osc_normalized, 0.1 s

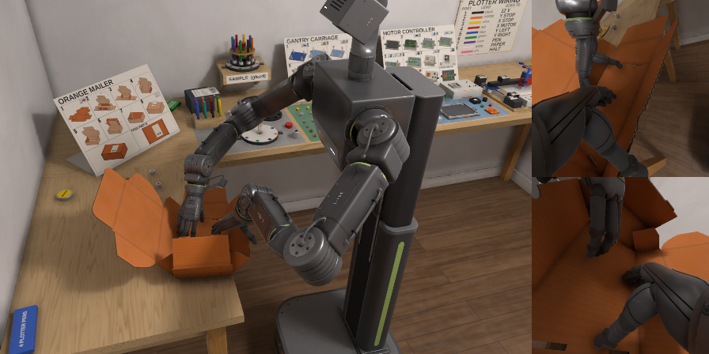R 500 -38 861, 1 2 -100, 41 91 2, 81, tips 13 -14 101, 18 92 103, 1 97 103, -10 93 100, -24 91 84. L 391 49 887, -10 7 -99, -78 61 12, 81, tips 13 21 97, 18 -101 97, 3 -101 99, -10 -101 96, -23 -97 78. Base. Camera 522 986 1769, -18 -80 -57, -98 22 1

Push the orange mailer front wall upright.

[0.001, 0.000, -0.002, 0.000, 0.000, 0.000, -1.00, 0.000, 0.000, 0.000, 0.000, 0.000, 0.000, 0.007, -0.011, 0.005, 0.000, 0.000, 0.000, 0.000, 0.000, 0.000, 0.028, -0.002, 0.014, 0.001, 0.002, -0.007, -1.00, 0.000, 0.000, 0.000, 0.000, 0.000, 0.000, 0.000, 0.000, 0.000, 0.000, 0.000, 0.000, 0.000, 0.000, 0.000, 0.000, 0.000, 0.000]
